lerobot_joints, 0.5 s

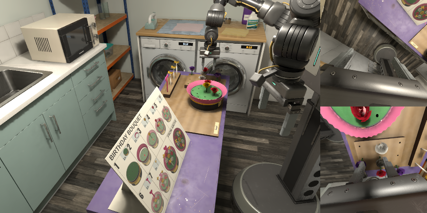R joints 118 44 -129 123 -70 7 -92, 437 -348 148, -3 -10 -99, 97 -25 0, 51. L joints -33 139 39 101 -75 38 136, 487 405 348, 0 0 -100, 0 -100 0, 110. Torso joints 803. Camera 831 871 739, -7 -82 -57, -99 11 -4
{"right_j1.pos": 118.4, "right_j2.pos": 43.8, "right_j3.pos": -129.0, "right_j4.pos": 122.7, "right_j5.pos": -69.8, "right_j6.pos": 7.2, "right_j7.pos": -92.4, "right_grip.pos": 46, "left_j1.pos": -33.0, "left_j2.pos": 139.3, "left_j3.pos": 38.6, "left_j4.pos": 101.0, "left_j5.pos": -75.1, "left_j6.pos": 37.5, "left_j7.pos": 136.2, "left_grip.pos": 100, "t1.pos": 802.7}

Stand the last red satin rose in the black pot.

{"right_j1.pos": 120.1, "right_j2.pos": 57.2, "right_j3.pos": -135.7, "right_j4.pos": 116.2, "right_j5.pos": -71.5, "right_j6.pos": 4.2, "right_j7.pos": -104.9, "right_grip.pos": 46, "left_j1.pos": -33.0, "left_j2.pos": 139.4, "left_j3.pos": 38.6, "left_j4.pos": 100.9, "left_j5.pos": -75.1, "left_j6.pos": 37.5, "left_j7.pos": 136.1, "left_grip.pos": 100, "t1.pos": 802.6}
